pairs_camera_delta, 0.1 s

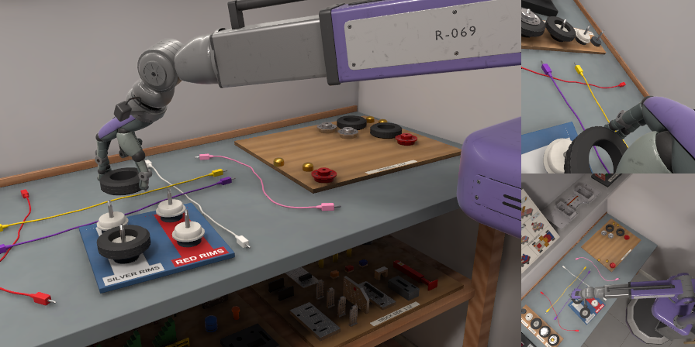R -241 7 919, 4 93 37, -86 -16 49, 76, tips 15 1 122, 24 92 122, 6 92 123, -8 29 65, -17 31 57. Base. Camera 447, -3 -93 -37

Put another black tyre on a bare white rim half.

position x=-23 y=+9 z=-14 rotation rx=-0.2 ry=-0.7 rz=+0.0 grip=-15 thumb thumb_x=+0 thumb_y=+9 thumb_z=+0 index index_x=-1 index_y=-7 index_z=+1 middle middle_x=+0 middle_y=-4 middle_z=+0 ring ring_x=-1 ring_y=+0 ring_z=+1 little little_x=+0 little_y=+0 little_z=+3 | base forward=+0 left=+0 turn_left=+0.0
